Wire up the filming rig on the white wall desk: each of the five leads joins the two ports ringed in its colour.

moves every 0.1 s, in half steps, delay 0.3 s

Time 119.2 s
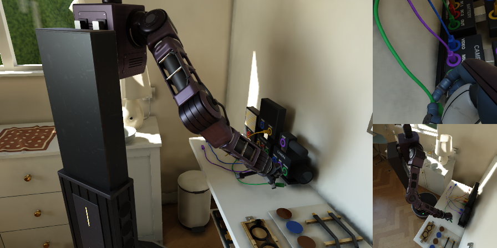C523 R578637439551586492524495597000t514530591i516546592m506537555r492535549l482534545e507555400

R500504554502460504500r500500501l500499501
R516510551500460502500m500500501
R530510545500466502500
R543508540500476502500
R545504530
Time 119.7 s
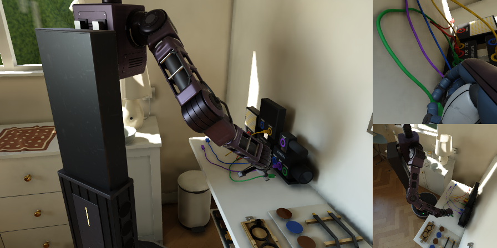C523 R575636449548587507495495600000t514530591i516546592m506537556r492535550l482534545e510555402

R541502521500496500500
R528500511
hold
R504498502
hold
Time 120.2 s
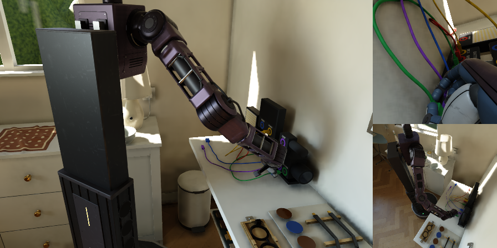C523 R584638456546587514481494598000t514530591i516546592m506537557r492535550l482533546e520559414

hold
R502500502
R508500504
R508500504
R508498504
R506498502500500500500
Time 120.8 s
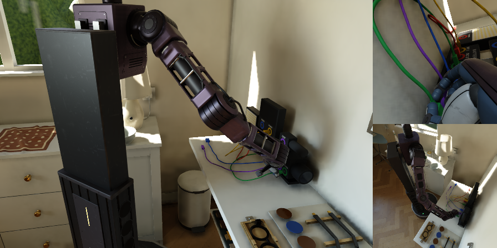C523 R586638456546587514481494598000t514530591i516546592m506537557r492535551l482533546e521559416

R508498502
R510498504
R512498506
Rt500504498i500496498
Rt499505498m500500499r500500499l501501499
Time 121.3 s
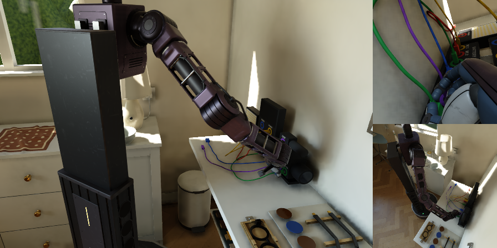C523 R587638456546587514481494598000t515530591i516546592m506537557r492535551l482533546e523560418

R506498502t500505498i501495498m500500498r500500498
Rt500506498l500501498
Ri501495497m500500498r500501498
Rm500501498
R506496504l500500499
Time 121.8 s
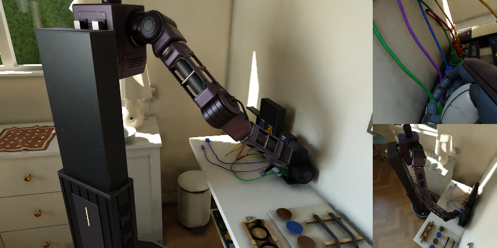C523 R588638457546588514481494598000t516531590i516546592m506537555r492535549l482534545e524560420

R510496504
R514494504
R514496504
R516496503
R518498503
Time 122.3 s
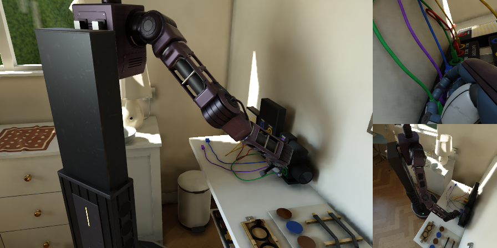C523 R589638457546588514481494598000t516531590i516546592m506538553r492536548l482535543e524560420

R522498503
R524496503
R526496503
hold
R520496503
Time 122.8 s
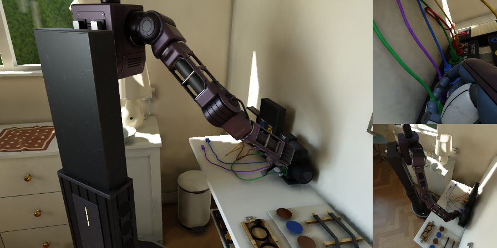C523 R589638457546588515480494598000t516532590i516547591m506538553r492536548l482535543e526560423

R508496502
R504496504
hold
R504496502
hold
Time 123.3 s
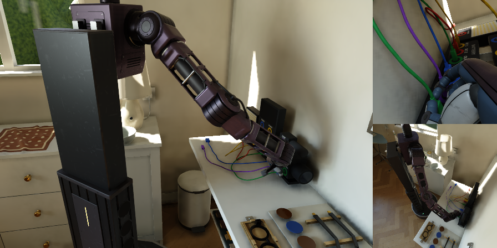C523 R589638457546588514480494598000t516532590i517547591m506538553r492536548l482535543e525560422

hold
R504496502r499500499
R502494502t499502498i500496498m500499502r500499501l500500501
R494482500t499498500i500501500m500500505r500498503l500499503
R484466499t499495500i499505500m500498507r500499504l500499504
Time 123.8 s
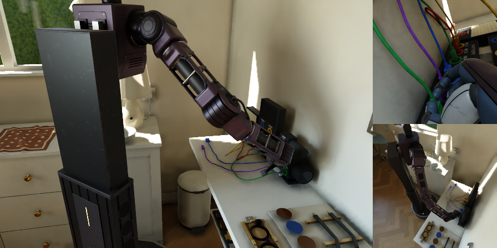C523 R589638457546588514481494598000t516532590i516547592m506538553r492536548l482535543e524560420

R464450499500506500500m500499507r500499503
R442444504500510500500r500500502
R421440515502518498500r500500502l500500501
R413440529502526496500l501500501
R410444547502530496500r500500502l501500501
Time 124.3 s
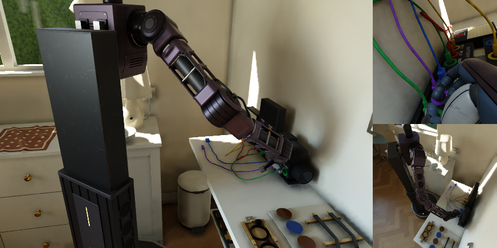C523 R587633456547587513482495598003t515528590i515551592m506536560r492534551l481534547e522555412

R412450561502530498500l500500501
R419454569502530498500r500500502l500500501
R425458571502530498500l500500501e565450538
R438462566500528498500e547482540
R448468556500524498500e527506531
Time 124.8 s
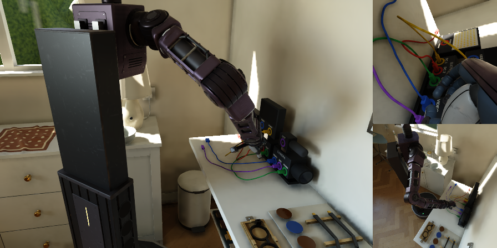C523 R566619465550586504504494600005t515527590i515552592m506536562r492534554l482534548e527531400

R462474545500518498500l500500501
R473482533500512498500
R483490521
Rl501499500
hold
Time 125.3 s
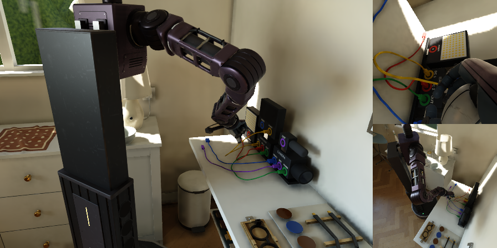C523 R554612476551586495522493597005t515527590i515552592m506536562r492534555l482533549e533530406

R500500502500500500500
hold
B499500502
B498500510
B495499520
B493499532
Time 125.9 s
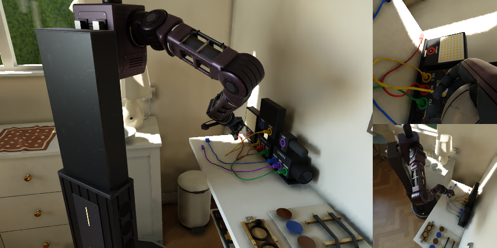C523 R552611479551586493524493597005t515527590i515552592m506536562r492534555l482533550e533532407

B490498543
B488498553
B486497561
B485497567
B483497574
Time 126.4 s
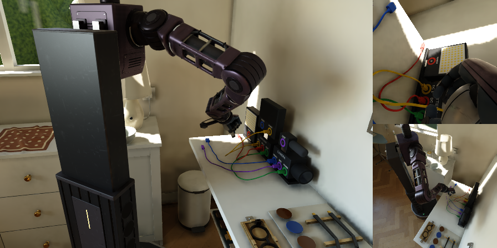C523 R550611486552586498516493598005t515527590i515552592m506536562r492534555l482533550e536532413

B482497579
B481496582
B481496584
B480496585
B481496583
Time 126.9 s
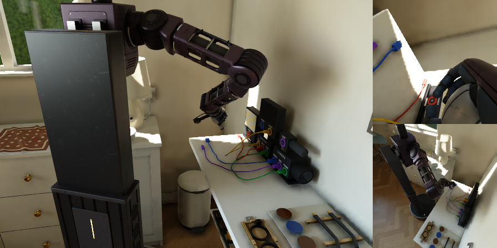C523 R538611506551586510492493599005t515527590i515552592m506536562r492534555l482533550e542532431

B481496581
B483496576
B484497570
B486497563
B487498555
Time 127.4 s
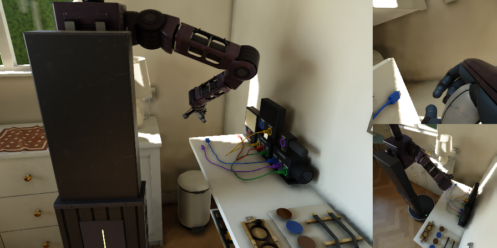C523 R517611524545586525463493593005t515527590i515552592m506536562r492534555l482533550e544532455

B490498545
B492499536
B494499525
B497500514
hold
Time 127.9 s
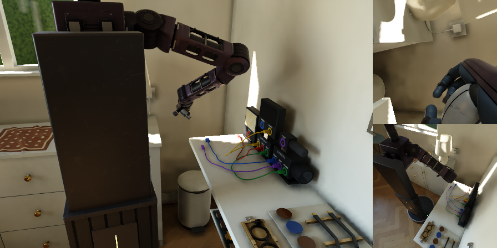C523 R500611534539586534444493583005t515527590i515552592m506536562r492534555l482533550e541532472

hold
hold
hold
R500498503501504502500
R500496510506508505500
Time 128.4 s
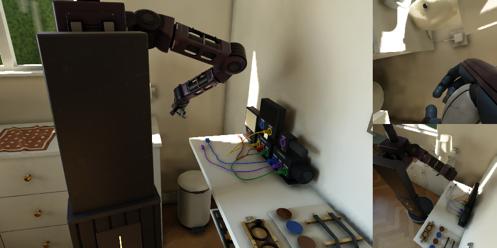C523 R495611536537586536440493580005t515527590i515552592m506536562r492534555l482533550e539532475

R503492518510514510500e498512487
R505488524514520515500e497518482
R508484531519526518500e496522478
R514480535522534523500e491532472
R520474540528538527500e488536467
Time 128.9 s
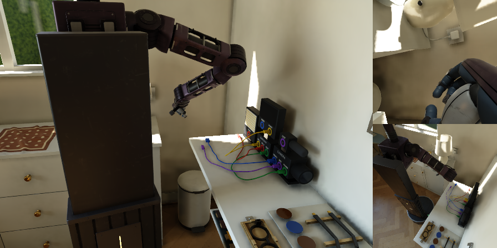C523 R496610537536586537444488582005t515527590i515552592m506536562r492534555l482533550e539534474

R526472541532544533500e484544459
R534468542538548537500e479550456
R544464539543552540500e472556453
R555460534548556544500e466560448
R564460525553558548500e458564447
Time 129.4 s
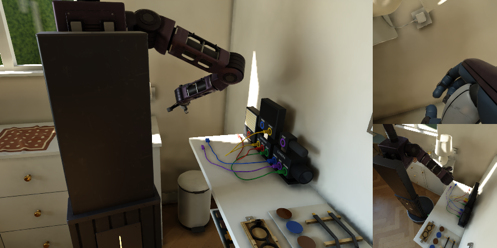C523 R500605546530585544472464589005t515527590i515552592m506536562r492534555l482533550e537541467

R574458512558562551500e448568444
R582462496564562552500e438570444
R587466480570564550500e428572444
R589472458574564549500
R588478437579564546500
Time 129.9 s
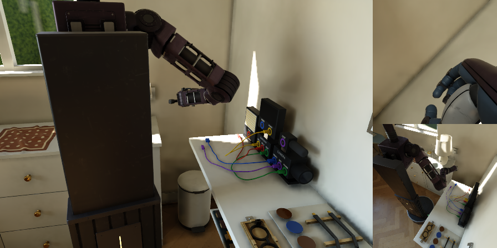C523 R513596553524574563529433568005t515527590i515552592m506536562r492534555l482533550e529555456

R581472424582564529500e388574461
R560442437569564496500e371580494
R533398468534566459500e366580541
R511370494496570441500e376566578
R506370498468578441500e390550597
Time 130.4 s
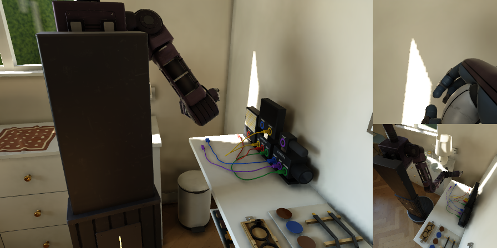C523 R537587542544535582574433489005t515527590i515552592m506536562r492534555l482533550e503575443

R512396486452584456500e404534599
R522430473439584476500e418520594
R531464464430580497500e426510585
R533490460425572514500e436502575
R530510460424564525500e443496570
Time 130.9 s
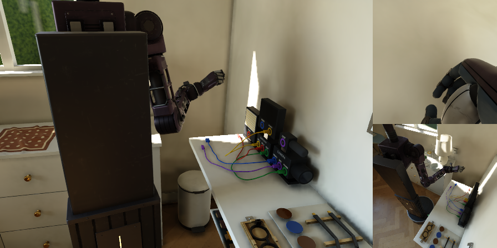C523 R542563537588514546532411467005t515527590i515552592m506536562r492534555l482533550e482585458

R524522459422558533500e446492568
R519530456423552540500e446486568
R515536454428546551500e447480572
R514542449444540565500e450472583
R515556444473534580500e454460602
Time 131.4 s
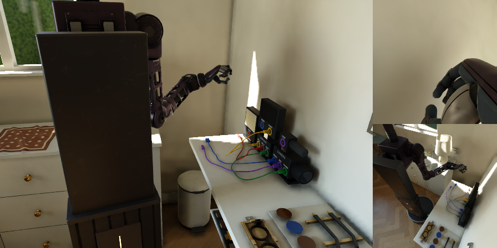C523 R550561526593530479532406508005t515527590i515552592m506536562r492534555l482533550e467585476

R510570447510526590500e462446613
R497580462540518590500e472434616
R481580484557510582500e478426611
R465574506561500572500e483424600
R454562525564494562500e486420591
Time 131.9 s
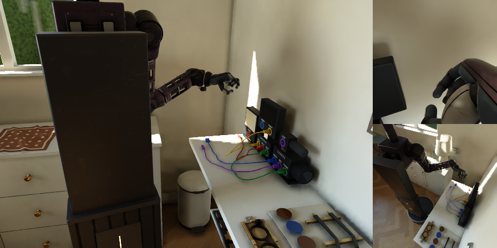C523 R553574513556558441580443520005t515527590i515552592m506536562r492534555l482533550e455578496

R448548537563490550500e487416582
R445534546563490540500e488414571
R444524549560490530500e490416563
R444512549557492522500e492418553
R448502547551492514500e492422546
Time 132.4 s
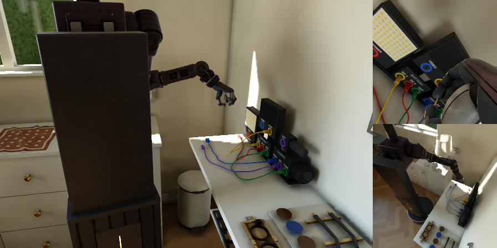C523 R544591516509597480600491505005t515527590i515552592m506536562r492534555l482533550e450561519

R450494543547494510500e494424539
R455490536541496504500e497430532
R460488533535500504500e498436527
R465486526530500500500e498442521
R470486523524502499500e500448517
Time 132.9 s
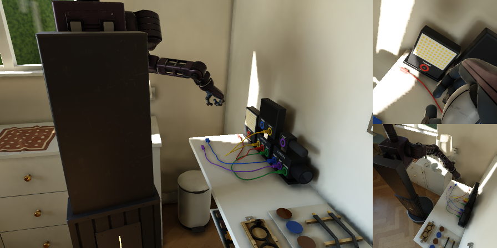C523 R531595528492597523599505512005t515527590i515552592m506536562r492534555l482533550e448542530

R473486518522502499500e501454514
R477488512517502500500e498464511
R482490509512502499500e500472507
R486492505507502500500e501480504
R492494503504500499500e501486504
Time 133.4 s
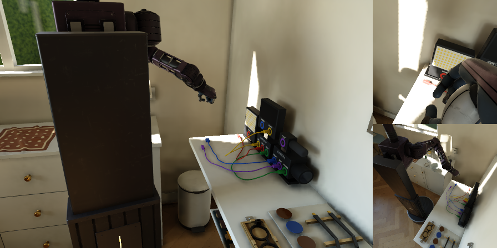C523 R523591536492589546599503512005t515527590i515552592m506536562r492534555l482533550e447529535

hold
hold
hold
hold
R498498497
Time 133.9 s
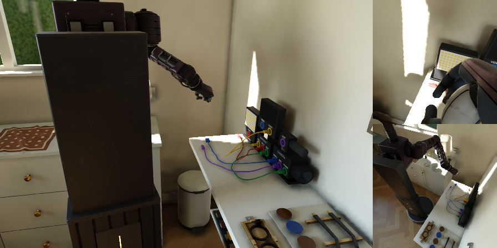C523 R520590538493586551599501512005t515527590i515552592m506536562r492534555l482533550e447524536

hold
R498498494
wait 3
R497500500
R497506500e501506502
R497518500e501518502
R499532498e503534500
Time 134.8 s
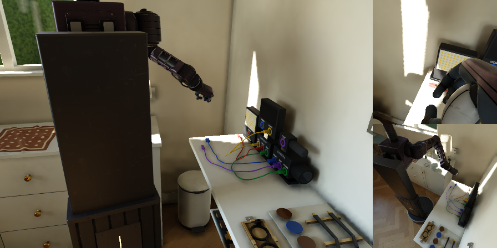C523 R520590537493586551599501512005t515527590i515552592m506536562r492534555l482533550e447524536

R499544498e502546499
R499558498e500558497
R499558498e500558497
R499550498e502550499
R499542498e501542502
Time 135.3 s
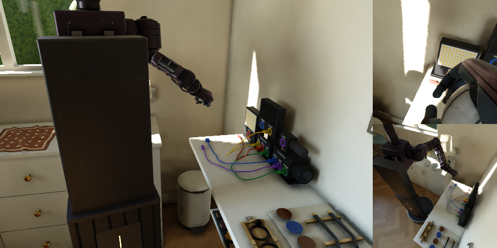C523 R520597537493586551599502512005t515527590i515552592m506536562r492534555l482533550e447530536

R498542497e501542502
R498544497e501546502
R499546498e500548500
R499544498e501546502
R499546498e500548500
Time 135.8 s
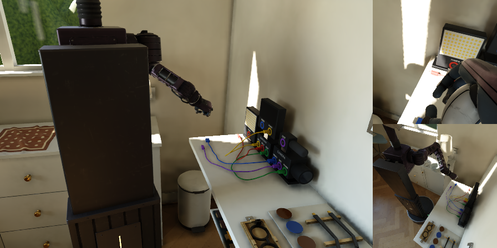C523 R520608537493586551599501512005t515527590i515552592m506536562r492534555l482533550e447542536

R499546498e501546502
R499546498e500548500
R499544498e501544502
R499542498e501544502
R499534498e502536503
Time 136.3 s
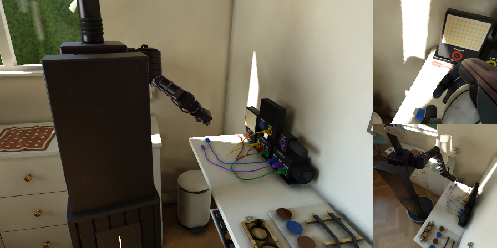C523 R520619537493586551599501512005t515527590i515552592m506536562r492534555l482533550e447553536

R499522498e500526503
hold
hold
hold
hold
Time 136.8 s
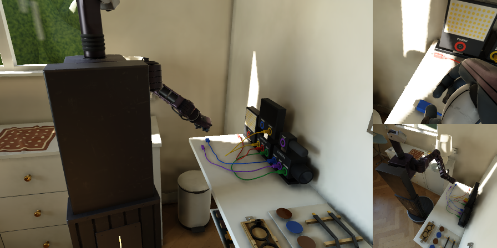C523 R520628537493586551599501512005t515527590i515552592m506536562r492534555l482533550e447562536

hold
R500500480500498497500
R502504459499498496500
R505512436498494494500
R505522426497494492500e522570483
R506530428498492491500e526576478
R505534434498494491500
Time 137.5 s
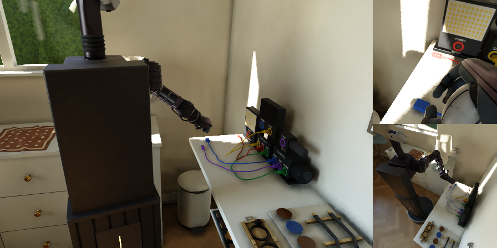C523 R521628533494586551599500513005t515527590i515552592m506536562r492534555l482533550e448568535

R504532449498494494500
R501528462498496497500e503558470
R499516478e496538478
R497506490
hold
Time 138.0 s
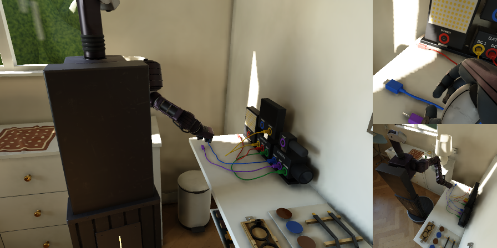C523 R522634519496587549598495518005t515527590i515552592m506536562r492534555l482533550e452581531

hold
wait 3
R498500501
hold
hold
hold
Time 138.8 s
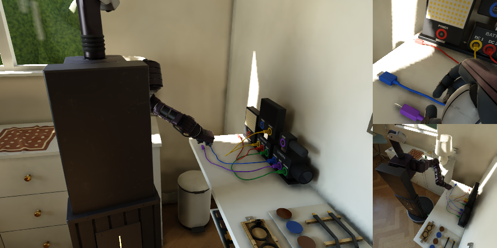C523 R522636516496587549598494519005t515527590i515552592m506536562r492534555l482533550e451586528

R497518502502504499500
R496538505502510499500
R495552506499510498500
R495550506499508498500e492508493
R496540505
R498528504
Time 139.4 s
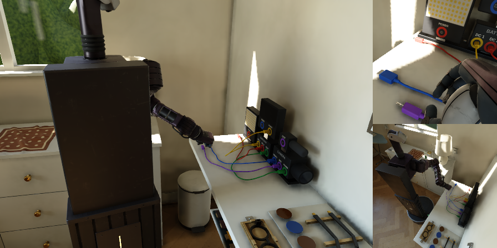C523 R522641518498587549599494515005t515527590i515552592m506536562r492534555l482533550e449586527

R500514503
hold
Rt499500501
hold
hold
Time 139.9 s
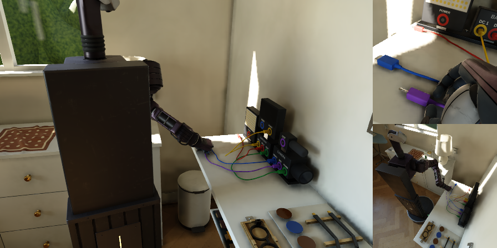C523 R522648519500587549599493513005t515527590i515552592m506536562r492534555l482533550e448588526

Rt499503501i500495500
hold
Rt499503501i500495500
Rt499503501i501495500
Ri501495499
Rt499499500i500499499
Rt500503498i501495497m500500499r500500499l500500499
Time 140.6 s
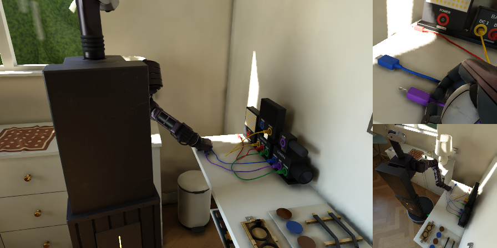C523 R522648519500587549599493513000t515530590i515547592m506536562r492534555l482533550e448588526

Rt500505497i501494496m500500497r500500497l500500498
Ri501494497
Rm500500497l501500498
Rm500500497r500500498l501501498
Rr500500498
